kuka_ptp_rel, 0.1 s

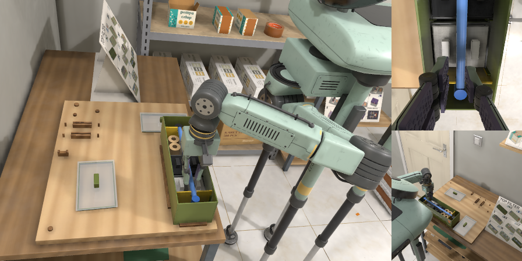R joints -99 104 72 127 -112 -95 59, 527 191 141, 0 0 -100, -100 0 0, 21. Torso joints 605. Base. Camera 730 754 779, -24 -74 -63, -97 18 16

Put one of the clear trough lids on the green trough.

PTP_REL {A1 3.42, A2 0.75, A3 1.15, A4 -2.54, A5 0.37, A6 0.37, A7 -1.00}
